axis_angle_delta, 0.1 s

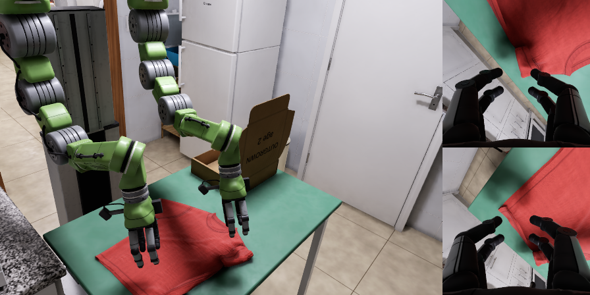R 585 -187 121, 28 -1 -96, -75 63 -23, 46, tips 18 -31 147, 18 31 147, -18 31 147, -18 -31 147. L 671 45 122, 33 -8 -94, -72 63 -31, 46, tips 19 31 147, 18 -31 147, -18 -31 147, -18 31 147. Base. Camera 1079 -525 747, -57 67 -48, 73 68 7

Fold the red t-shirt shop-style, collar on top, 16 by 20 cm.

right position: -2.5 0.9 0.6; rotation: 0.28 0.04 -0.96 8.4; gripper: 4.6; thumb: 0.0 0.0 0.0; index: 0.0 0.0 0.0; middle: 0.0 0.0 0.0; ring: 0.0 0.0 0.0
left position: -1.1 -0.7 0.5; rotation: 0.32 0.22 -0.92 8.3; gripper: 4.7; thumb: 0.0 0.0 0.0; index: 0.0 0.0 0.0; middle: 0.0 0.0 0.0; ring: 0.0 0.0 0.0
